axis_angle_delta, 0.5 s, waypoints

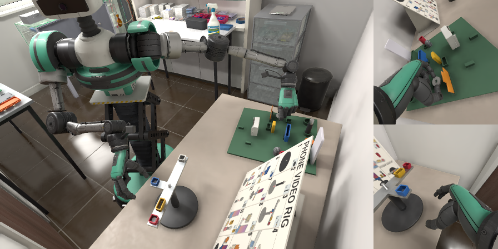R 486 197 83, 21 54 -82, 93 -36 0, 72, tips 15 3 124, 24 90 126, 6 91 125, -10 40 66, -21 39 60. L 99 767 29, 0 -1 -100, -99 16 0, 11, tips 18 -28 106, 18 -65 108, 6 -44 66, -10 -40 59, -21 -40 54. Base. Camera 869 475 721, -72 -14 -68, -7 99 -12

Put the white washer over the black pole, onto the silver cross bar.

right position: 0.0 0.0 0.0; gripper: 7.2; thumb: 0.0 0.0 0.0; index: 0.0 0.0 0.0; middle: 0.0 0.0 0.0; ring: 0.0 0.0 0.0; little: 0.1 0.0 -0.1
left position: 0.0 0.0 1.4; rotation: -0.83 -0.55 -0.06 0.1; gripper: 0.0; thumb: 0.0 -0.2 -0.1; index: 0.0 0.5 -0.1; middle: 0.0 -0.1 -0.1; ring: 0.0 -0.2 -0.2; little: 0.0 0.0 0.0
base: 0.0 0.0 0.0
